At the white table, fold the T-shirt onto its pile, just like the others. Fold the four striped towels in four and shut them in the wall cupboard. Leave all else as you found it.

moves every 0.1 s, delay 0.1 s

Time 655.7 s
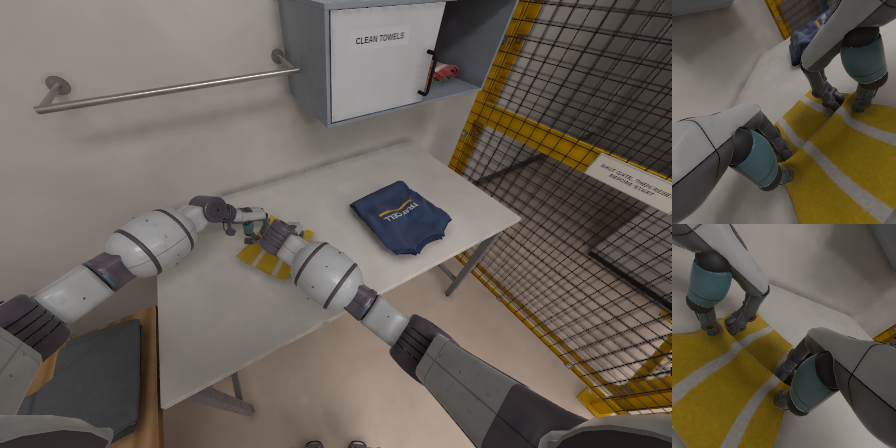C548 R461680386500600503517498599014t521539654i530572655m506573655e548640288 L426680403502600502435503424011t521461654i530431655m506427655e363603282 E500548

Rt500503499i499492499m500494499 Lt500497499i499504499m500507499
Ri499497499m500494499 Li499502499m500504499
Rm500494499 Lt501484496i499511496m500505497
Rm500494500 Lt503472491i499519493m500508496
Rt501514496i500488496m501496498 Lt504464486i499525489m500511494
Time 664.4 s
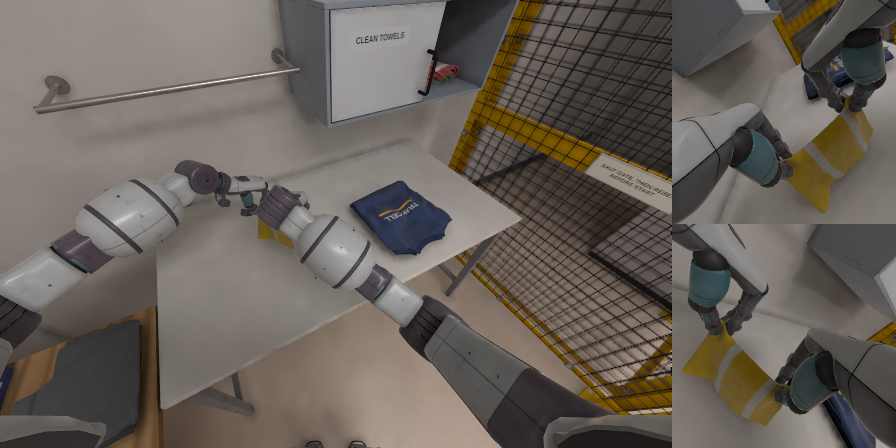C548 R471645391505599514517485597003t521542653i530564655m506565654e555633298 L436646408507599512435514425001t521456654i529435655m505435654e359594284 E500548

R509503517505500497500m501489495 L508502518507500498500
R508507516506499497500t504535486 L507506517507500498500
R507511513506499497500 L505510514507500497500e506507502
R503515504505500498500m500488494 L501514505
R498516496504500499500 L497515496503500499500
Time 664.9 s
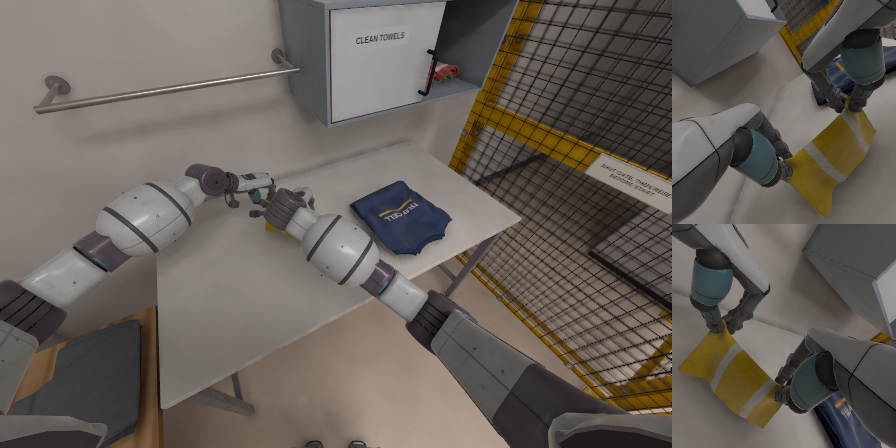C548 R475650399511597524516475595002t522543653i530565656m507566655e558633298 L439650416512597523436525428001t521456654i529435655m505435654e363598285 E500548

R495515489 L493513490503499499500
R493512485t504535486 L492511486
R492509483 L492508484
R492508482e499505493 L491507483
R492507482i498474489e499504493 L490506482
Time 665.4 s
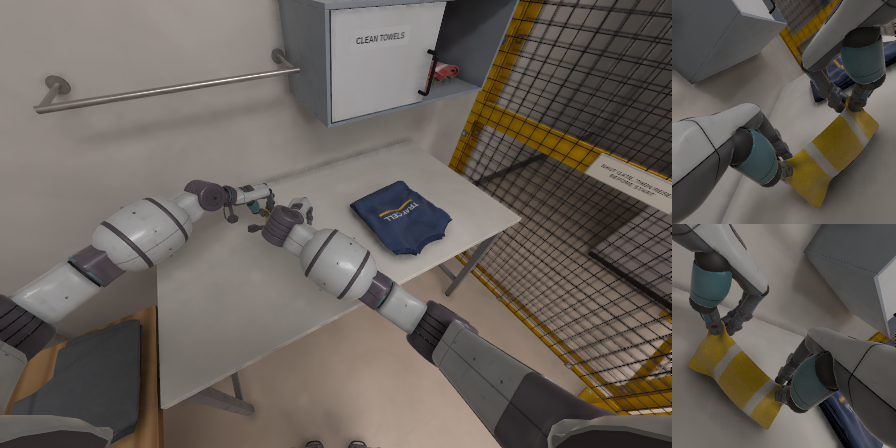C548 R471655393511596526516473595002t522543653i530565656m506566655e558637293 L436656410513596525437527428000t521456654i529435655m505435654e358599278 E500548

R492506482e498505492 L490505483
R491505482t504536485i498474488e496506492 L491505483
R492506481m500488494e496506492 L491505482
R492505482e497505492 L491504483
R493504484 L491502485
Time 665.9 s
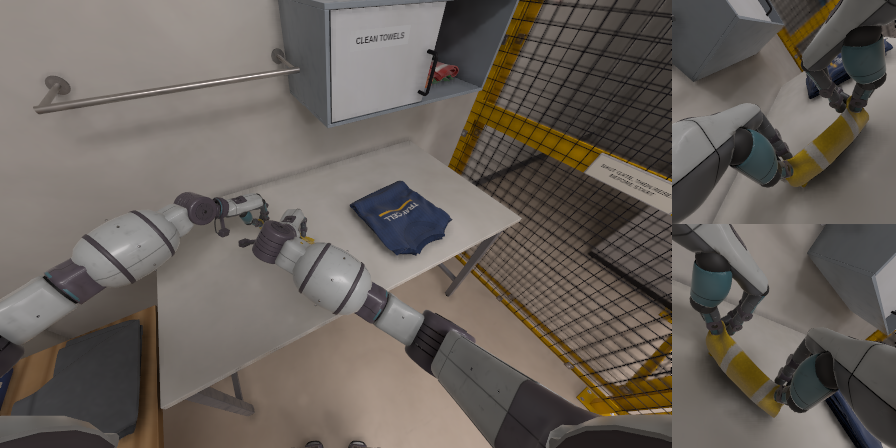C548 R467659383511596526516473595002t522543654i530564656m505565655e556640289 L432659400513596525437527428000t521456654i529435655m505435654e353597269 E500548

R495504488i498474488 L493503488
R497502492 L496502492
R499501497 L497500497
R500501500
hold
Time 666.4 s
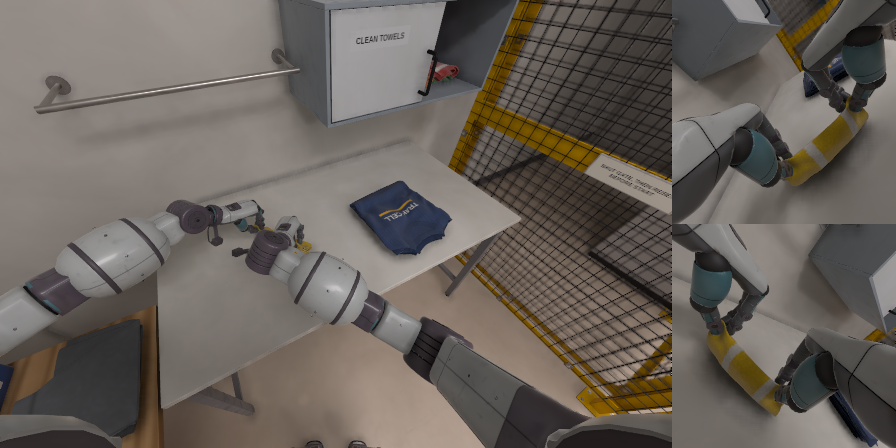C548 R465660378511596526516473595002t522543654i530565656m505564655e555641287 L429660395513596525437527428000t521456654i529435655m505435654e350596266 E500548

hold
R501500499
R500501498 L498501498
R498503495501500499500 L497502496501500500500
R496507491 L495505492
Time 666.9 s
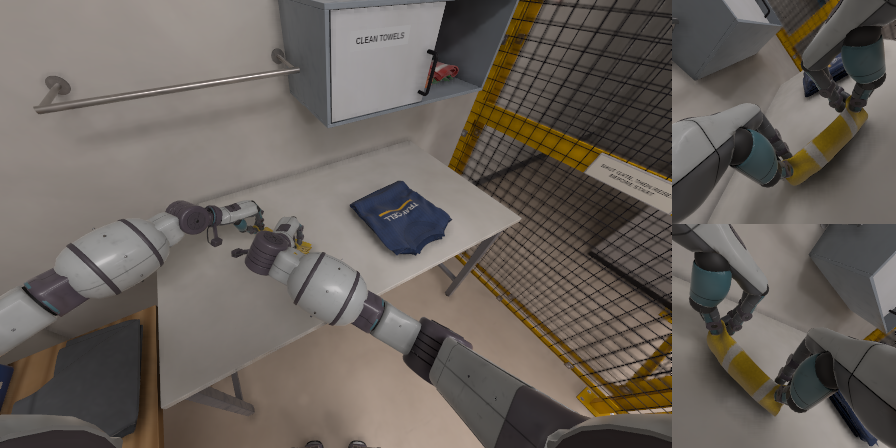C548 R464661377511596526515472595001t522543654i530565656m505564655e555641287 L429661394513596525437528428000t521456654i529435655m505435654e350596265 E500548

R495510488501500499500 L494508489502500499500
R495511487502500499500 L493510487
R494512487502500499500 L492511487502500499500
R495513487502500499500 L493511488
R495514488e500503494 L494513489502500499500
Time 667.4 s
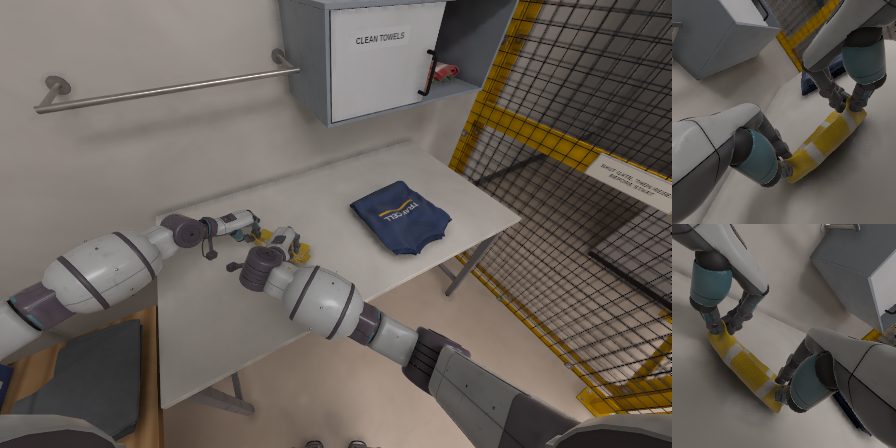C548 R461666371513595529515469594001t522543654i530565656m505564655e554644282 L426666388514595528437530429000t521455654i529435655m505435654e347595259 E500548

R495514489502500499500e500503495 L494514490503500499500
R496515490502500499500e500504494 L494515490
R496516490502500499500 L494516490502500499500
R497515492502500498500 L495514492502500499500
R497512494 L496511495502500499500
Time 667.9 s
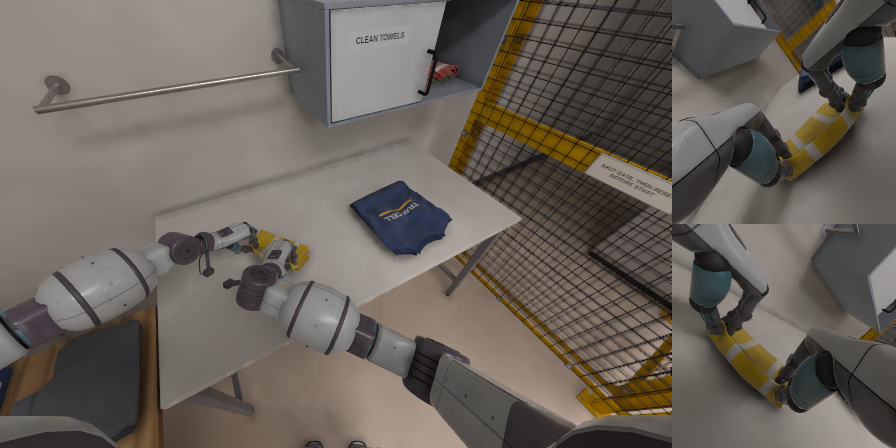C548 R459674366515593533515465593001t522543654i530565656m505564655e553646278 L423674382516594532437534430000t521455654i529435655m505435654e346595254 E500548

R498508496501500500500 L497507497
R500504499 L498504499501500500500
hold
R501500500
hold
hold
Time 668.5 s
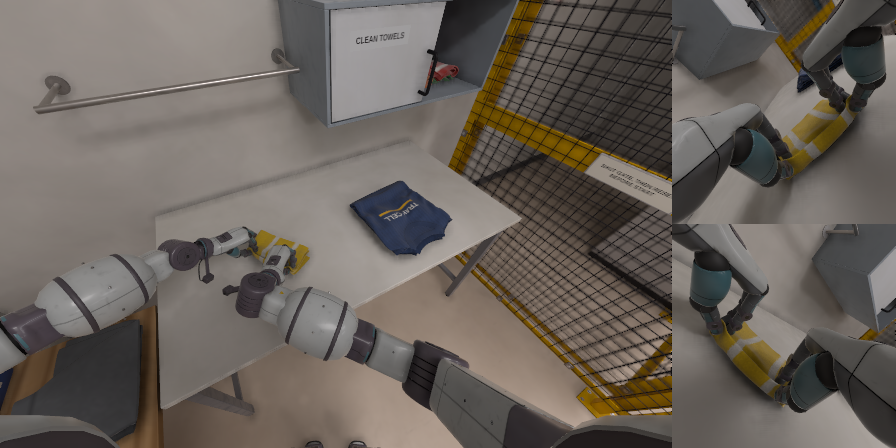C548 R458676364514593533515465592001t522543654i530565656m505564655e553647277 L423676382516593533437535430000t521455654i529434655m505435654e345595254 E500548

Rt503532488i499478491m502492495 Lt503470488i499522491m501506497
R500500500500500499500t501512495i500498498m501506498 L499499500t502489495i500502498m501494500
R500499499t500490499i501517500m501522501 L499499499t499512499i499482499m501482500
R500498498t500482500i502524500m500525501 L499499498t499521500i498481499m500476501
R499498498t500479500i501525498m500520500 L499498498t500524501i498479499m500478501
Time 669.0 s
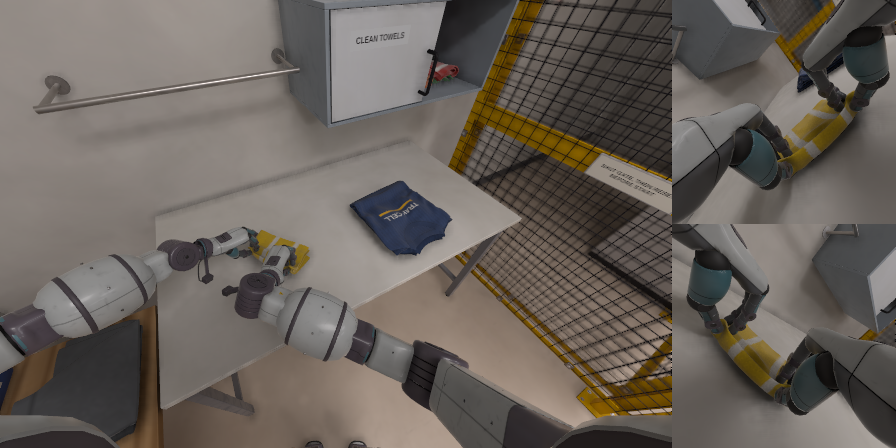C548 R458676364515593533515464592025t521535653i530578656m506584655e553647277 L423676381516593533438535430024t522464653i531421655m506418654e345595253 E500548

R498498498t500488500i500515498m500508499 L499497498t500512501i499486500m500490501
R498498497t500497500i500505499 L499498498t500503500i499493500
R499498497501500500500 L499499497501500500500m500501500
R499498497i500499500 L498498497
R499498497 L498498497
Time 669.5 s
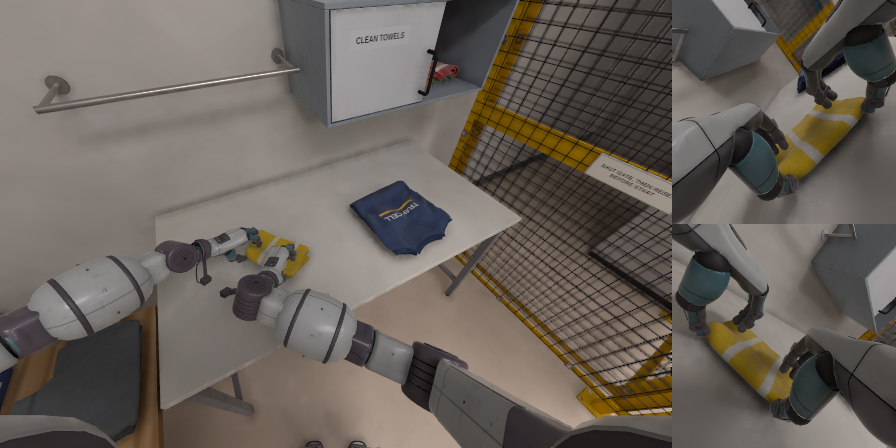C548 R457675362515593534515464592047t521524653i530592654m506592654e553647276 L422675380516593534438536431047t522476653i530409655m506408655e344593252 E500548

R498498498 L499498498
R498499498 L500499497500500499500
R499499497 L499498497
R499499497
R499499498 L499499498
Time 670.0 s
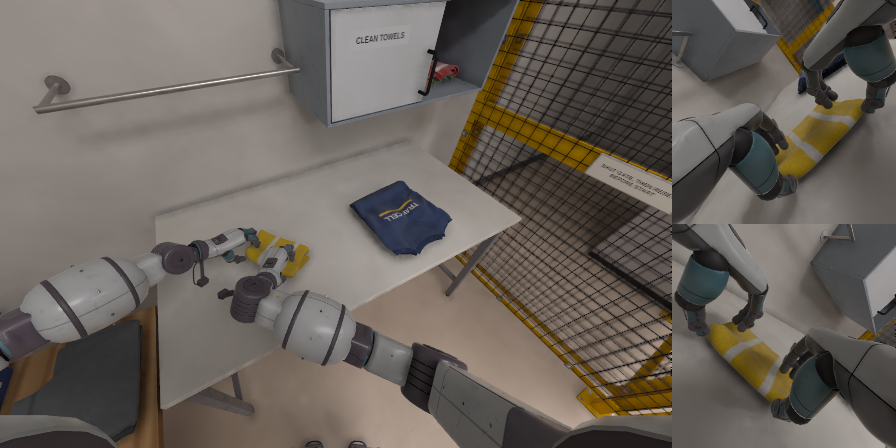C548 R457674361515593534515464592047t521524653i530592654m506592654e552647276 L421674378517593534438537431047t522476653i530409655m506408655e343592251 E500548

R499499499501500499500
hold
R500500500500500500500 L500500500
hold
hold
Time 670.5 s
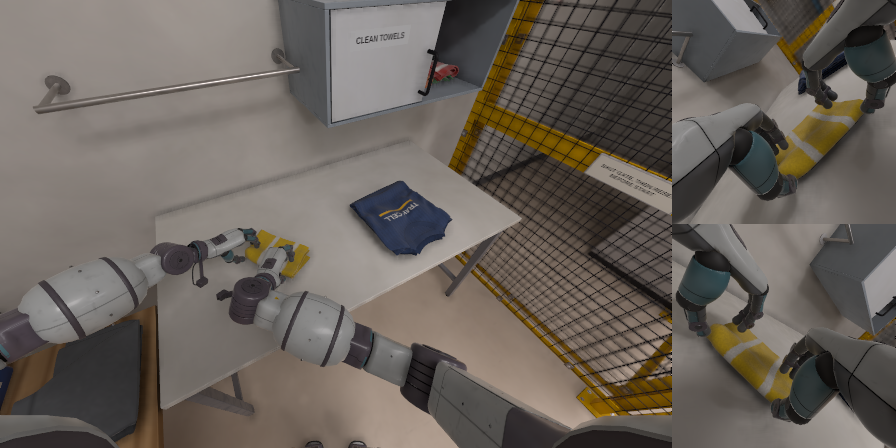C548 R457673361516592535514463592047t521524653i530592654m506592654e552647276 L421673378517593534438537431047t522476653i530409655m506408655e343592250 E500548

R500492498 L500492500
R499483497499500500500e500497505 L500483499499500501500
R498471496498500501500e497495508 L498471496498500501500
R498465496497499502500e496495509 L496465492498500501500
R500469501495494502500 L490465486499496499500
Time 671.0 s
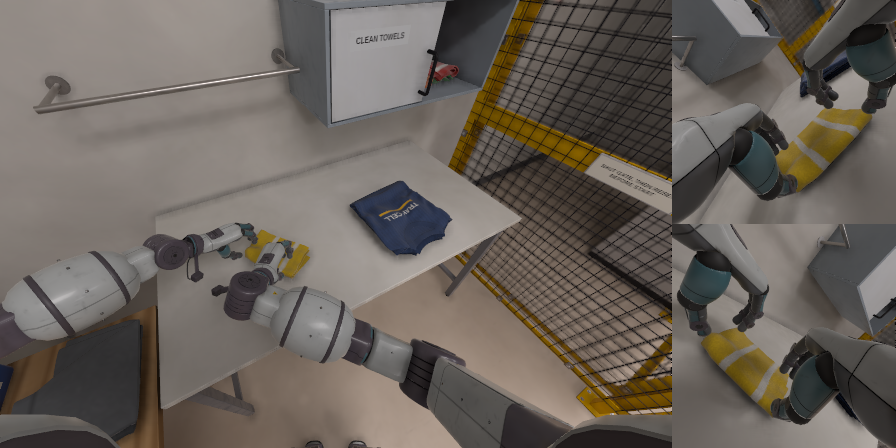C548 R456661359513594532513466593047t521524653i530592654m506592654e551646279 L420660376515593532438535429047t522476653i530409655m506408655e340586249 E500548

R504477507493490502500 L484471481499491497500
R506485509494490503500 L482478480500491496500e487476475
R505490510496492503500 L483485482501493497500e488476477
R505493510496493502500 L482489483501494497500e491480478
R505493510496493502500 L483490483500494497500e492482477
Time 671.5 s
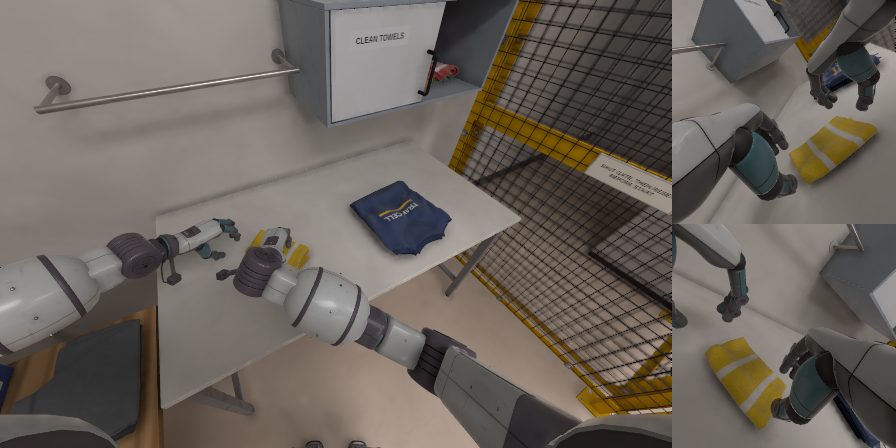C548 R458655363505597525500475597047t521524653i530592654m506592654e558643284 L411651367516592535450538422047t522476653i530409655m506408655e333574236 E500548

R504495509497494502500 L485491484500495498500e494485480
R503498508497495502500 L488494486500496499500
R502496508498495501500 L488494488500496499500
R503496508498496501500 L488495488500496499500
R503498508497496502500 L489496487500496498500
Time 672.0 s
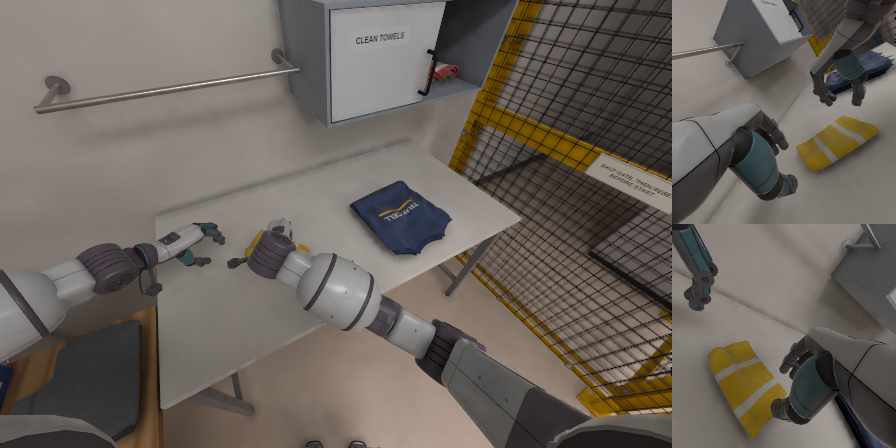C548 R459652368500598520491480597047t521524653i530592654m506592654e562641287 L403647359516592536458539418047t522476653i530409655m506408655e331567225 E500548

R503499508497495501500 L490495486501495498500
R502499509498493500500 L490495485501494499500
R501499510498492500500 L489495484500494500500e507518465
R501500510497492500500 L489494485501494500500e510522464
R500500512497491500500 L488494481501492500500e514526456
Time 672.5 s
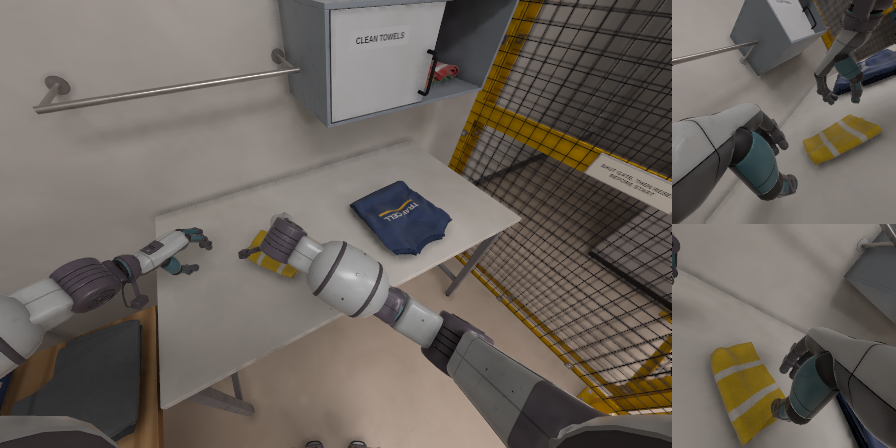C548 R460652372498599515478485596047t521524653i530592654m506592654e566638291 L398644351514591539468542415047t522476653i530409655m506408655e333573209 E500548

R499501517496487499500 L485493474501490500500e521531447
R498500522496485498500 L484491469502488500500e527532442
R497501523496484498500 L484492468502487500500e531531442
R496502524496484499500 L486493468502487500500e537533445
R495504526495484499500 L488495468502488500500e539530448
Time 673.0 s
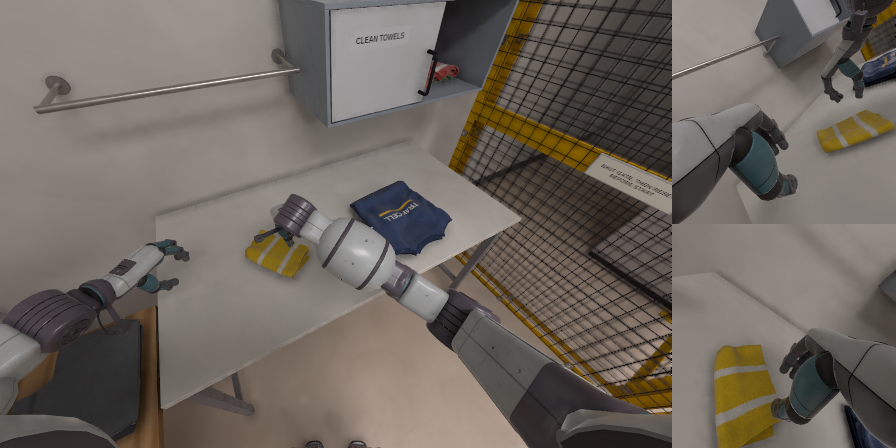C548 R458653383498600508453493588047t521524653i530592654m506592654e569629302 L389640336506590544487544411047t522476653i530409655m506408655e348590180 E500548

R494504527495484499500 L490495469502488500500e542528453
R493508526496485499500 L492498470501488500500
R493505523497488499500 L494498475501490500500
R494502516498491500500 L497499483501493500500
R496503509499495500500 L498500491501496500500
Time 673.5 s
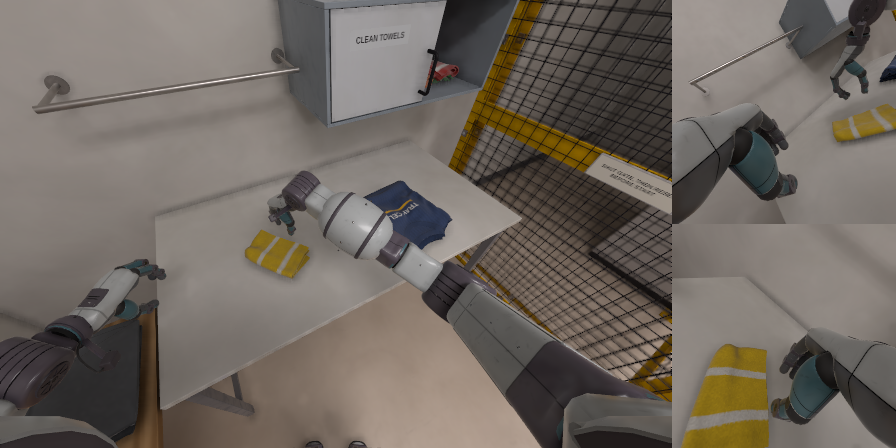C548 R454655395500600500432500573047t521525653i530592654m506592654e566620312 L385638320497588547505547412047t522476653i530409655m506409655e368601159 E500548

L499500497
hold
hold
L501500500
hold
R500500499 L501500500
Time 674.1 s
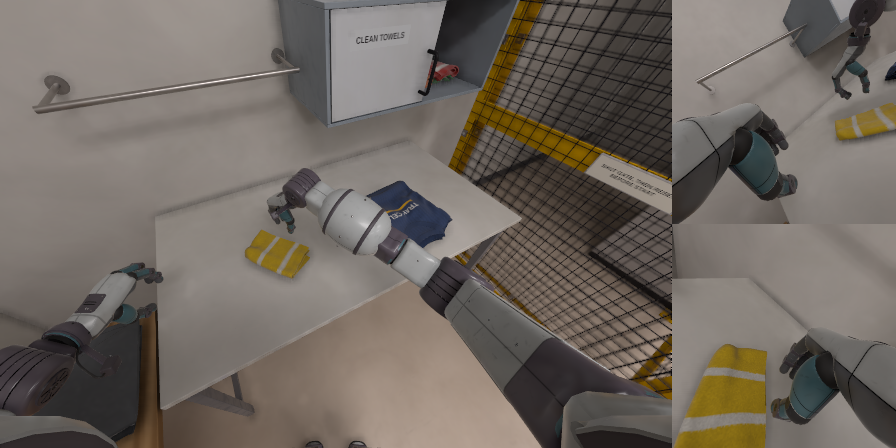C548 R454655396500600500431500573047t521524653i530592654m506592654e565619313 L385638320497588547505547412047t522476653i530409655m506408655e370602158 E500548

hold
hold
hold
R495501499500498500500t500496500i500504500m500504500
R488502498499496499500t500495500i500505500m500505500
R477505496499493499500
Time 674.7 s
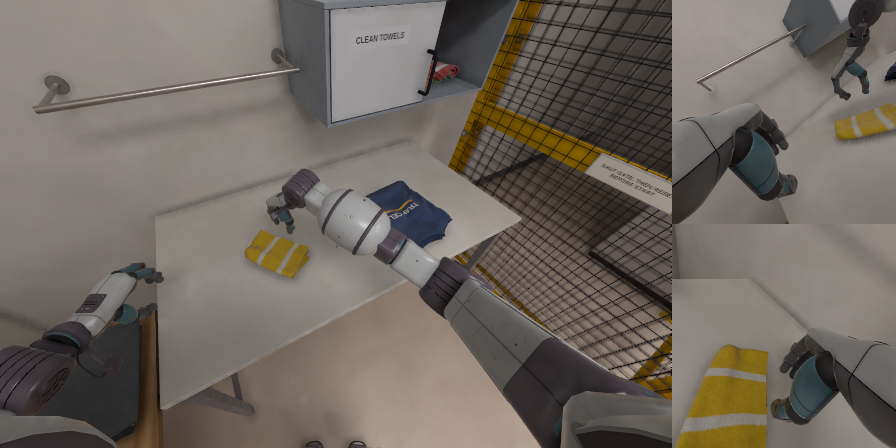C548 R452656395500600500429500571053t521522653i530595654m506595654e563619313 L385638320497588547505547412047t522476653i530409655m506408655e370602158 E500548

R468507495499490499500
R466512495499488498500e474490509
R467513496499488498500 L500500500
R470516496498488498500
R473519496498488498500
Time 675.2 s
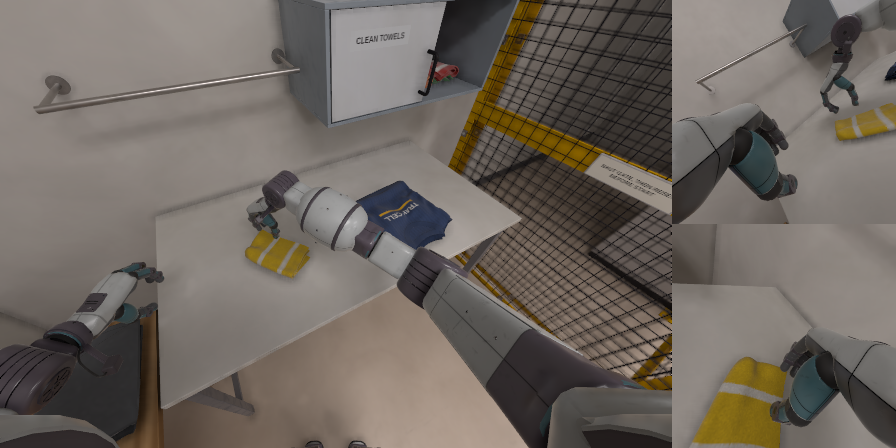C548 R435663392504600497416505554056t521520653i530596654m506597654e549614318 L385638320497588547505547412047t522476653i530409655m506408655e370603158 E500548

R475521496499489498500e474491505
R478523497499490498500e479485509
R485519498499493498500e485484510
R492513499499496499500e491489506
R497506500500498500500e497496503
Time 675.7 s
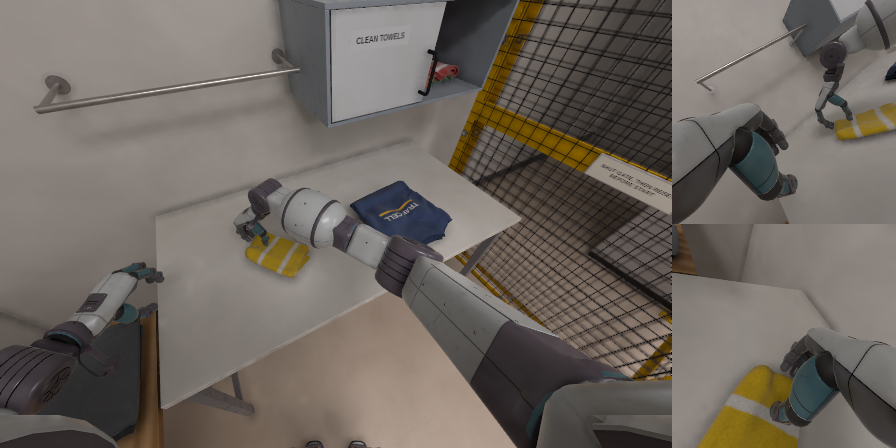C548 R425673391509599496409510540057t521520653i530596654m506597654e538608321 L385638320497588547505547412047t522476653i530409655m506408655e370603158 E500548

hold
hold
hold
R500500500
hold
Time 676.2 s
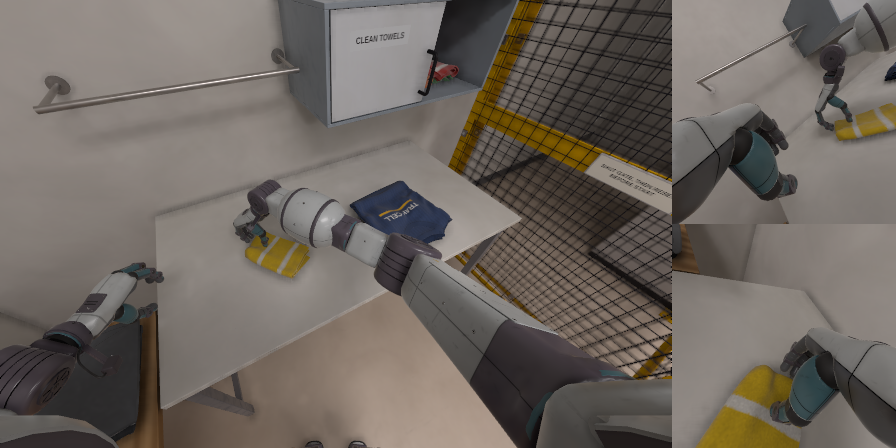C548 R425673391509600496409510540057t521520653i530596654m506597654e538608322 L385638320497588547505547412047t522476653i530409655m506408655e370602158 E500548

R499501500
R498501501e499495503
R498503501e498492505
R498506502e498493504
R498509501e497495503
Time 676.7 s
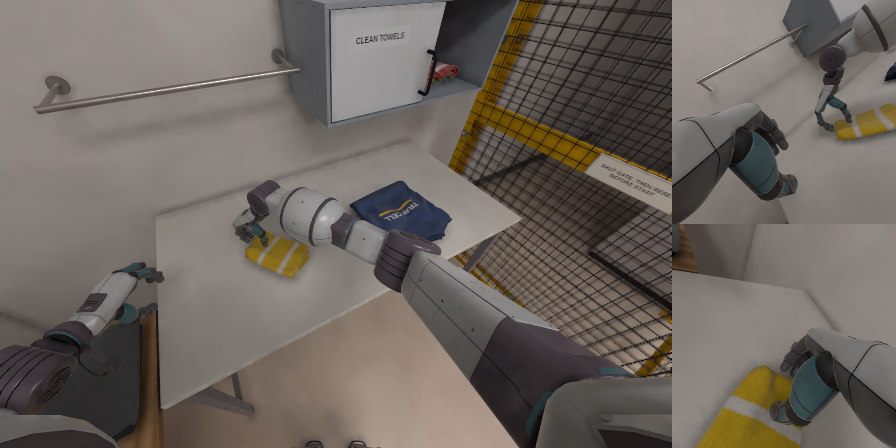C548 R424675392509600496409510540057t521520653i530596654m506597654e537605323 L385638320497588547505547412047t522476653i530409655m506408655e370603158 E500548

R499510500e498497503
R500508501e499496503
R500509500e499497502
R500508500e500496503
R500507500e500495503
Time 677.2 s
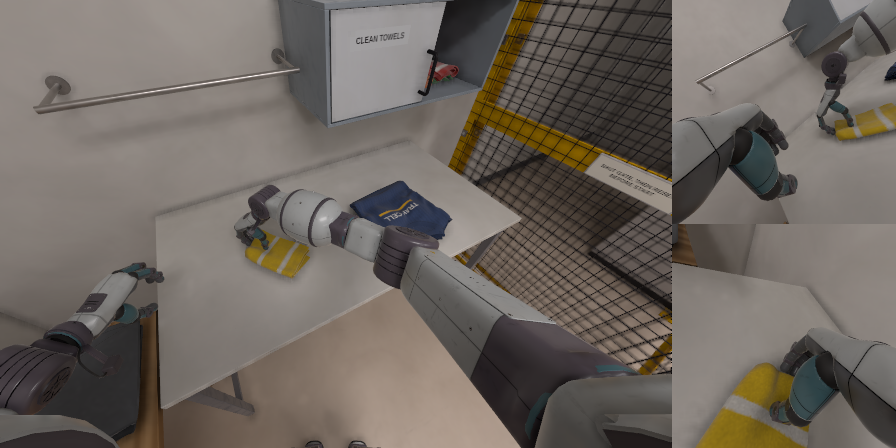C548 R424679392509600496409510540057t521519653i530596654m506597654e537603325 L385638320497588547505547412047t522476653i530409655m506408655e370602158 E500548

R500505500e500497502
Re501499501
hold
Rt501500500
hold
Rt501505500i500497500m500497500
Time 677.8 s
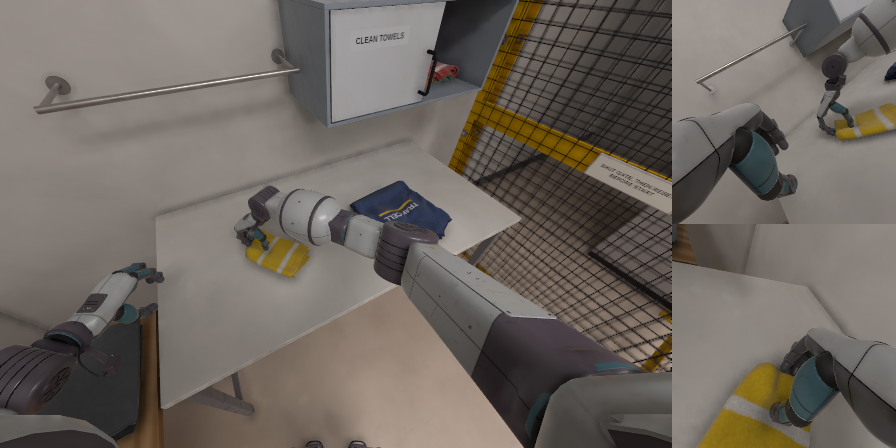C548 R423680392509600496409510540058t521519653i530596654m506597654e536601326 L385638320497588547505547412047t522476653i530409655m506408655e370602158 E500548

R502504500i500496500m500495500e503499502
Ri500496500m500495500e504496503
R502504500t501505500i500496500m500495500e504495504
Ri500496500m500495500e504495503
R502504500i500496500m500495500
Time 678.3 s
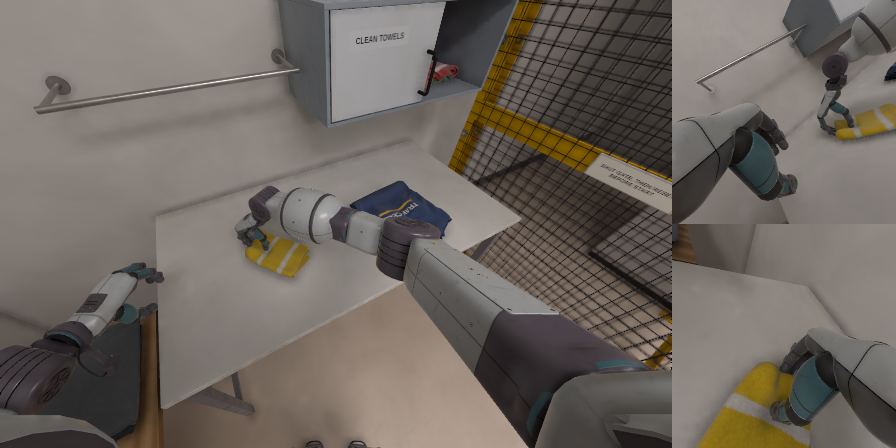C548 R424680392509599496409510540048t521521653i530590654m506588654e537599328 L385638320497588547505547412047t522476653i530409655m506408655e370602158 E500548

Rt500505500i500496500m500495500e504495503
R502504499i500496500m500495500
R503504500t501505500i500496500m500495500e505496503
Rt501500500i500496500m500495500
R502504500t501499500i500496500m500495500
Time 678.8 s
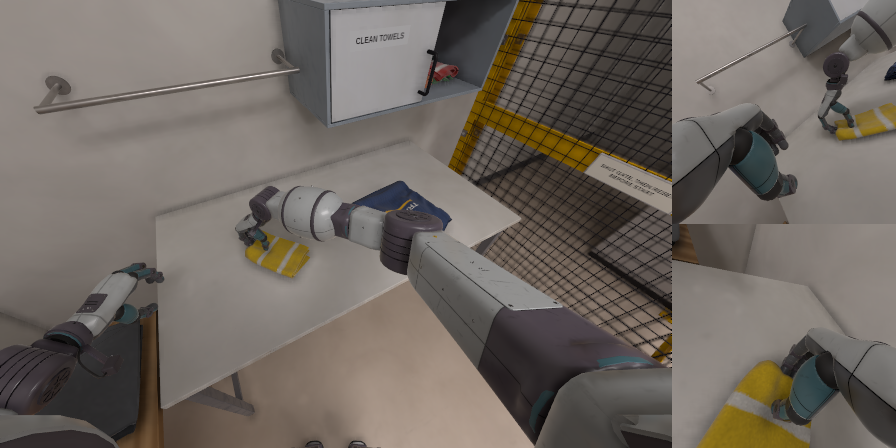C548 R425680391510599496409510540039t521524653i530584654m506581654e539596330 L385638320497588547505547412047t522476653i530409655m506408655e370602158 E500548

R502504499i500496500m500495500
Ri500496500m500495500
R503504500i500496500m500495500
Ri500496501m500495500
R503504499i500496501m500495500
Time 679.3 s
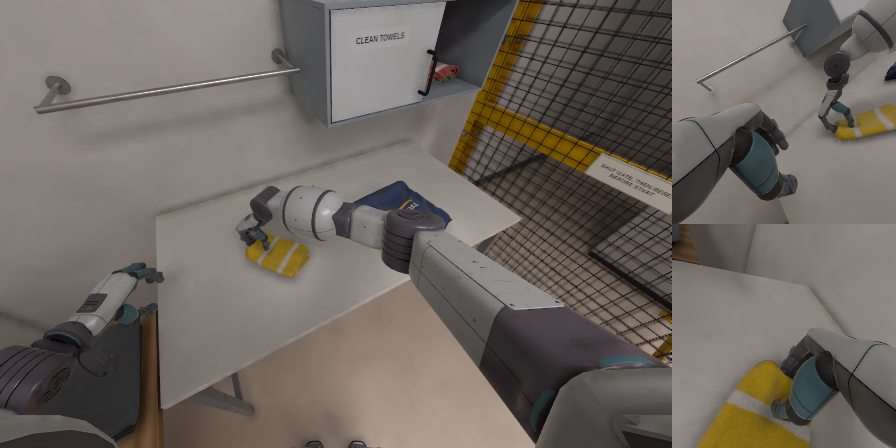C548 R425680391509599496409510540031t521525653i530578655m506574655e540596329 L385638320497588547505547412047t522476653i530409655m506408655e370602158 E500548

Ri500495500m500495500
R502505499i500493500m500495500e503508496
Ri500493500m500494500e502509495
R502505499i500493500m500494500
Ri500492499m500494500
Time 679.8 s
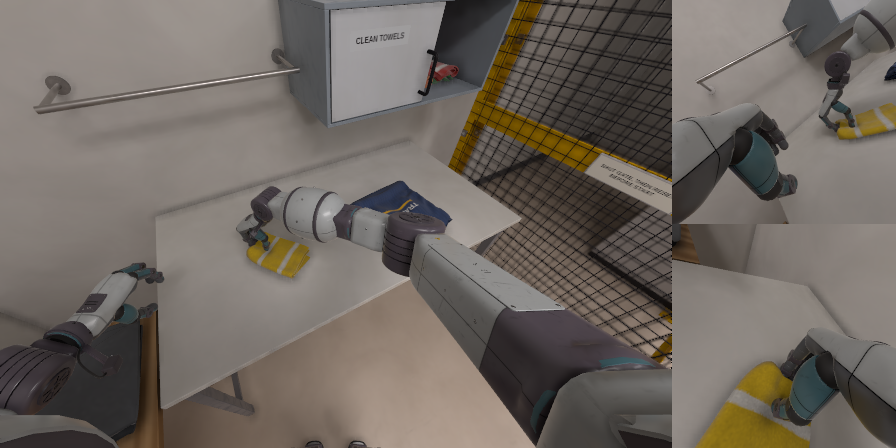C548 R426680391509600496409510540022t521524653i530568656m506565655e540597329 L385638320497588547505547412047t522476653i530409655m506408655e370602158 E500548

Ri500492499m500495500
Rt501504500i500496499m500499499
Rt501517498i500491496m501495497
Rt503529494i499484492m501491495
Rt504537490i499480490m501489494
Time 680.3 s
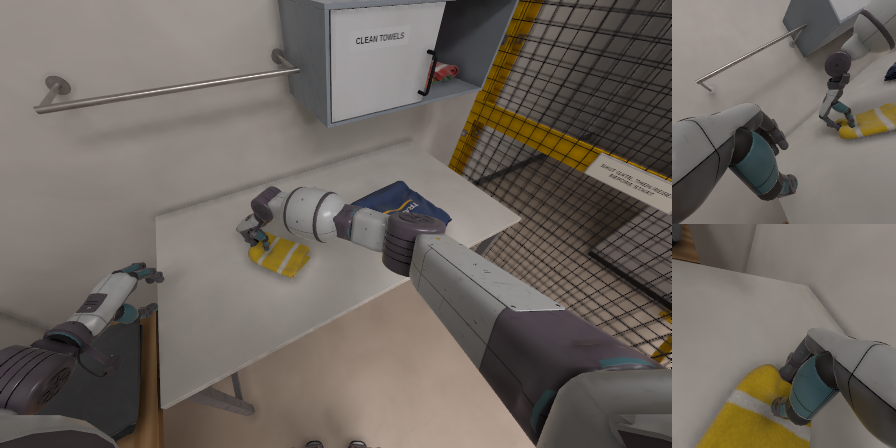C548 R426680391509599496409510540010t521529653i530560653m506560653e540597329 L385638320497588547505547412047t522476653i530409655m506408655e370602159 E500548

Rt504534490i499482492m501490495
Rt504533490i499481492
Rt504534490
Rt504535489i499481491
Rt504536489
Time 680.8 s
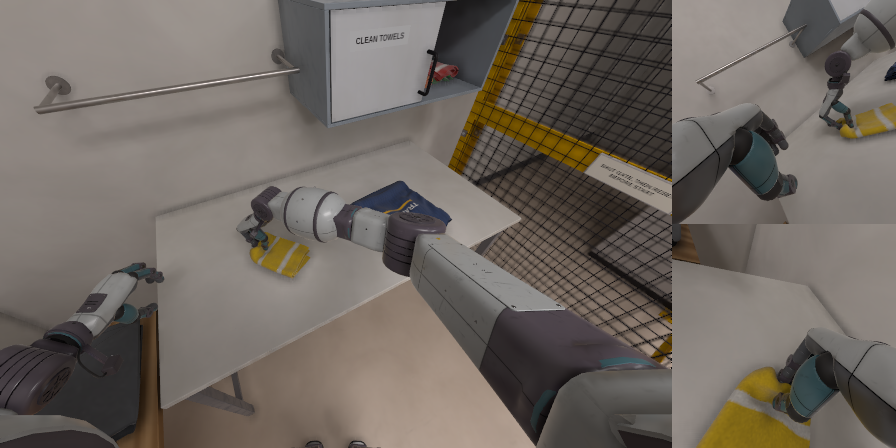C548 R426680391509599496409510540006t521531653i530557653m507558653e540597329 L385638320497588547505547412047t522476653i530409655m506408655e370602159 E500548

R501505500
R501503500
R501500500501500502500t504536488
R501495500502500504500
R501489500502500505500t504536488
R502484500502500505500
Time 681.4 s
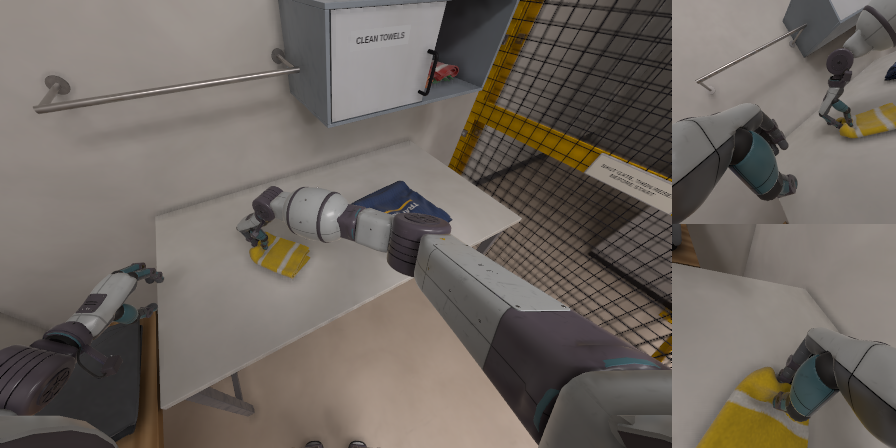C548 R426677390505600498409506540006t521532653i530558653m507559653e545598329 L385638320497588547505547412047t522476653i530409655m506408655e370602158 E500548

R502482498501501505500
R503483498501501504500
R503484498501501504500
R504484498502501503500
R505485498501501503500
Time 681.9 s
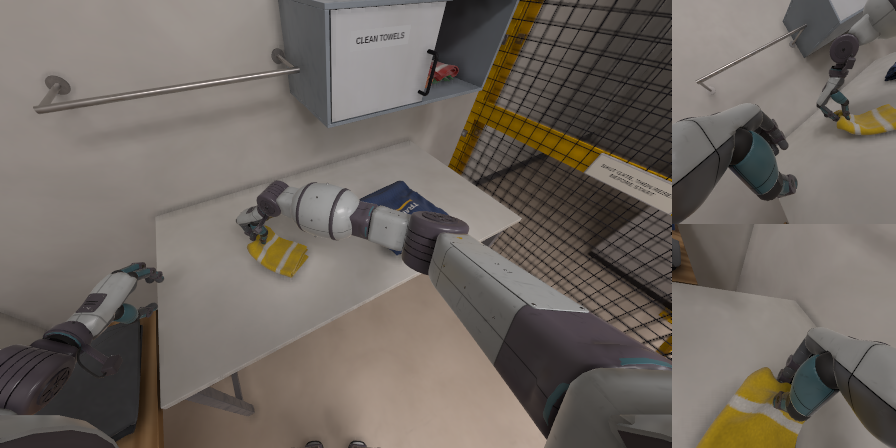C548 R427667390498600501409498542006t521533653i530559654m507559654e553597329 L385638320497588547505547412047t522476653i530409655m506408655e370602158 E500548

R504488498501501503500
R503493499
R500497499
hold
hold
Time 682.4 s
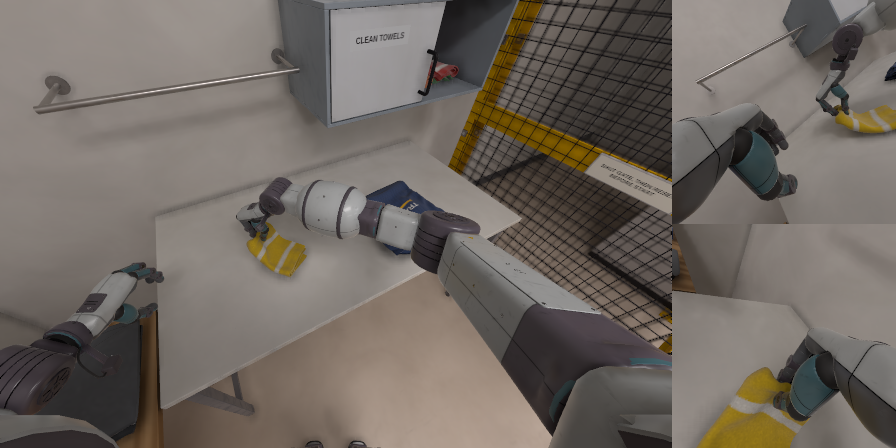C548 R428663390495600502410495543006t521533653i530559654m507559654e557597329 L385638320497588547505547412047t522476653i530409655m506408655e370602158 E500548

hold
R501500499
R502497499500501501500e505497501
R505493498
R509486496501502501500
R511481493501503502500
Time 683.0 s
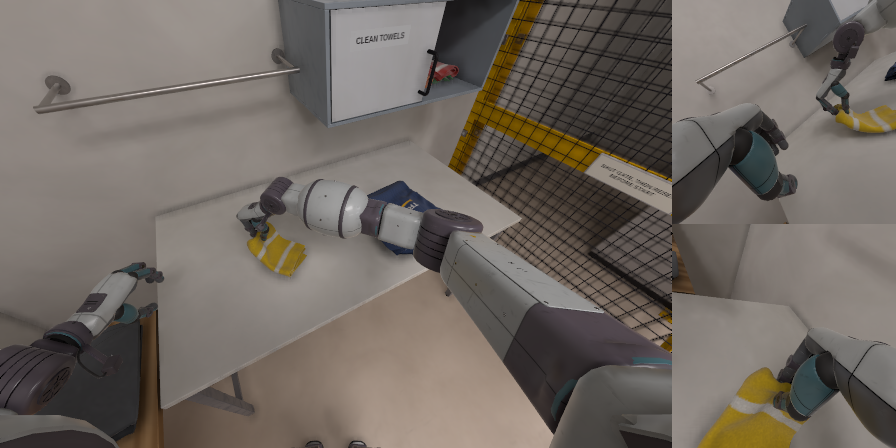C548 R430661389495600503410494544006t520533653i530559654m507559654e561596330 L385638320497588547505547412047t522476653i530409655m506408655e370602158 E500548

R513477493501503502500
R515476493501503502500
R515477493500503502500
R515478493500504502500
R515477494501504502500
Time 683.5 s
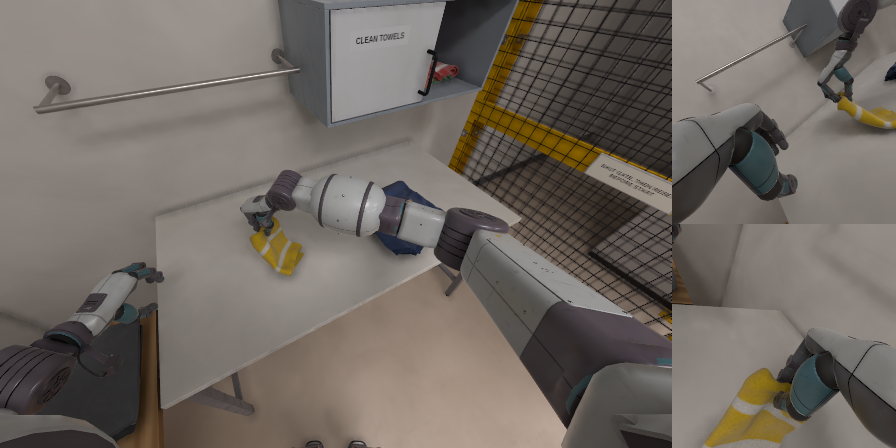C548 R437649385491599505414490549005t520533653i530559654m507559654e573595329 L385638320497588547505547412047t522476653i530409655m506408655e370602158 E500548

R516477493501504502500e522494498
R516477493501504502500
R517477494501505502500
R517479493501505502500
R517478493501505502500
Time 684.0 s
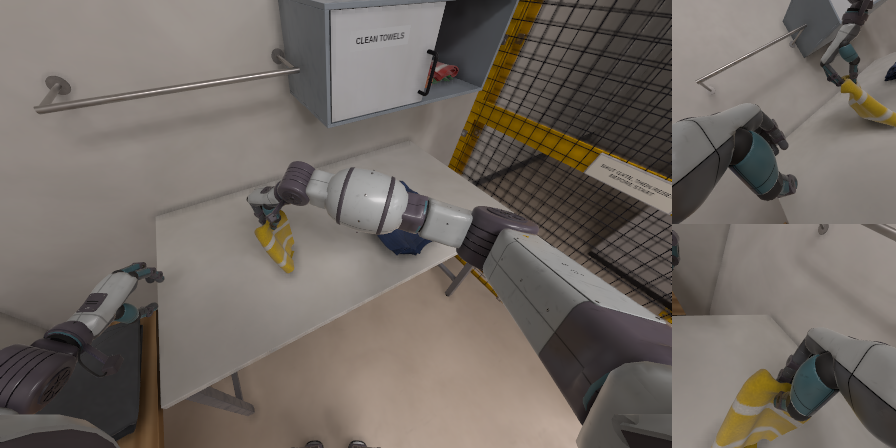C548 R446636382487599509419485556005t519534653i530559654m507560654e584593327 L385638320497588547505547412047t522476653i530409655m506408655e370602158 E500548

R518477494501505502500
R517478494501504502500
R517480494501504501500
R516481494501504501500
R513486496501504501500e513495498
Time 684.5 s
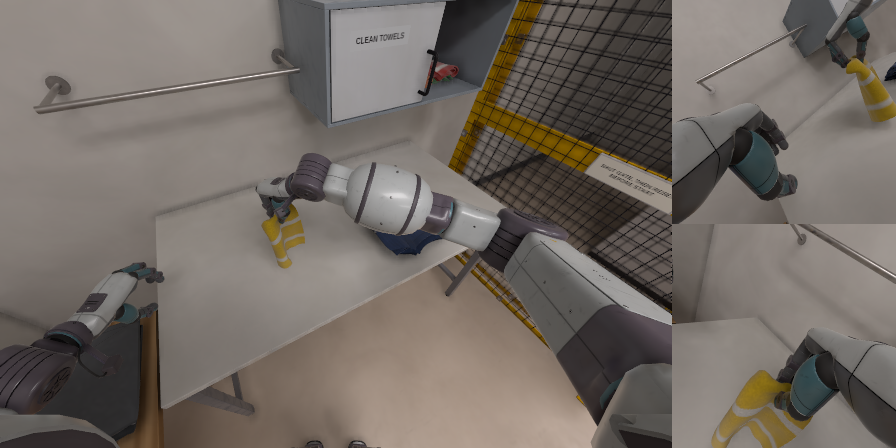C548 R456624379485598512424480563005t519534653i530559654m507560654e594592324 L385638320497588547505547412047t522476653i530409655m506408655e370602158 E500548

R508491497
hold
R500498500500500500500
hold
hold
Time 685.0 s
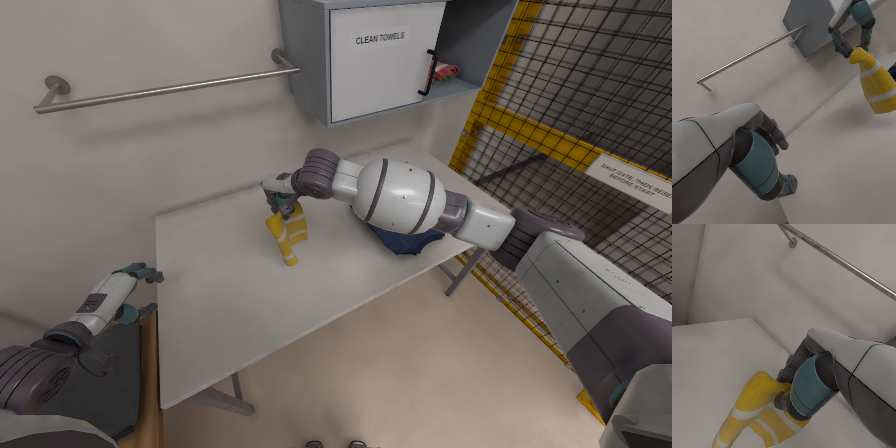C548 R459621377484598514426479564005t519534653i530559654m507560654e596591324 L385638320497588547505547412047t522476653i530409655m506408655e370602158 E500548

hold
hold
hold
hold
hold
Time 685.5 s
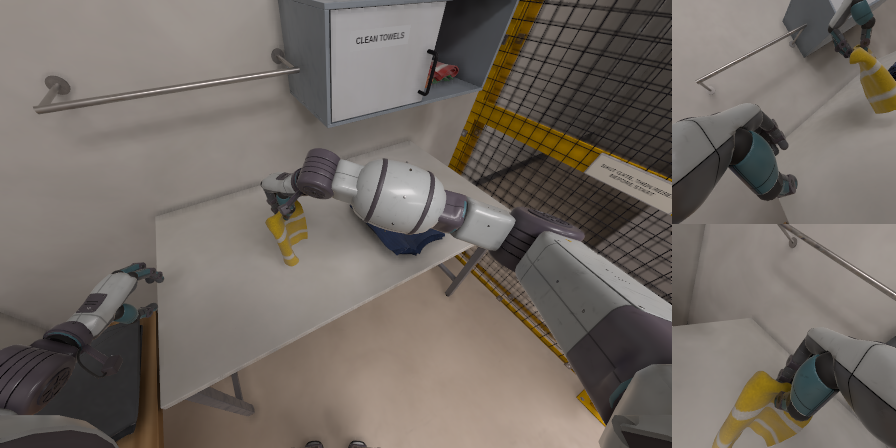C548 R459621378485598514426479564005t519534653i530559654m507560654e596591324 L385638320497588547505547412047t522476653i530409655m506408655e370602158 E500548

hold
hold
hold
hold
hold
